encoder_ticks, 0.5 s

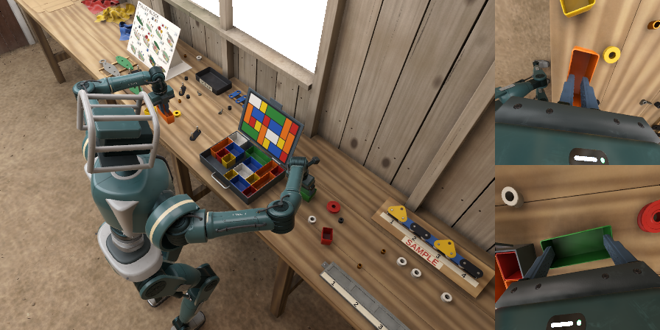R joints 94 39 -110 75 -92 59 -150, 612 -259 41, 29 3 -96, 13 -99 1, 93. L joints 105 80 -106 98 -88 88 -77, 412 460 102, 0 0 -100, 100 -8 0, 13. Torso joints 384. Base. Camera -172 -774 1274, 43 47 -77, 74 -67 1
3117,2496,798,2903,1005,2722,343,93,3238,2963,839,3168,1046,3044,1173,13,384,0,0,2048

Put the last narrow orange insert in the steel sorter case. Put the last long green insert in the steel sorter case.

3121,2498,799,2905,1007,2726,342,96,3308,2814,808,3290,1111,3044,1149,17,381,0,0,2048
